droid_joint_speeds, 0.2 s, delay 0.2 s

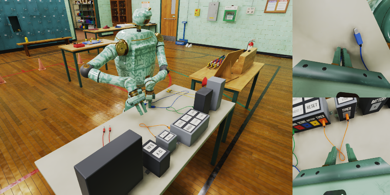R joints 15 75 -32 119 57 -61 65, 454 -393 141, 56 0 -83, 0 -100 0, 30. L joints 43 -15 -81 71 70 -111 -27, 301 -148 14, 1 0 -100, -58 81 -1, 7. Torso joints 354. Base. Camera 1095 -1084 754, -59 66 -47, 75 66 -1

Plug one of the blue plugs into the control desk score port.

[0.00, 0.00, 0.00, -0.01, 0.00, 0.01, -0.01, 0.73, 0.12, -0.04, 0.26, 0.12, 0.50, -0.63, 0.76, 1.00, 0.000, 0.000, 0.000, 0.00]
